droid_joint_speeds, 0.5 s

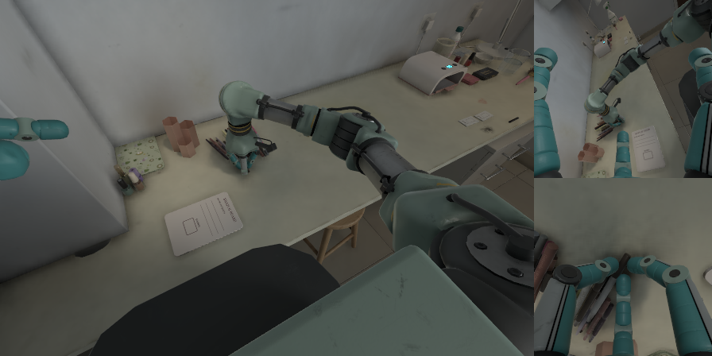R joints 64 30 -65 82 106 -119 -14, 562 -202 15, 0 0 -100, -16 99 0, 13, tips 0 -14 147, 12 7 146, -12 8 147. L joints 74 25 -7 133 -101 100 -100, 301 44 493, 1 -96 -26, -100 -1 -2, 142, tips 0 82 147, 71 -41 147, -71 -41 147. Torso joints 303. Head -28 51. Camera 93 -35 572, 55 -29 -78, -46 -89 0

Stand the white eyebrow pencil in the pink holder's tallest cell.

[0.00, 0.00, 0.00, 0.00, 0.00, 0.00, 0.00, 0.98, 0.000, -0.005, 0.000, -0.011, -0.007, 0.000, 0.011, -0.006, 0.001, 0.00, 0.00, 0.00, 0.00, 0.00, 0.00, 0.00, 0.00, 0.000, 0.000, 0.000, 0.000, 0.000, 0.000, 0.000, 0.000, 0.000, 0.000, 0.00, 0.00]
